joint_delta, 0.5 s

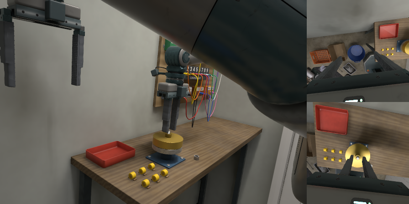R joints 107 28 -102 114 -78 80 -95, 522 -84 125, 0 0 -100, -3 -100 0, 36. L joints 124 49 -106 95 113 -98 45, 588 330 293, 0 0 -100, 0 -100 0, 128. Torso joints 572. Base. Camera 125 545 349, 60 -78 -18, -78 -62 9

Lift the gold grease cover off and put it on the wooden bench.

R480498490504475487508500 B500500500
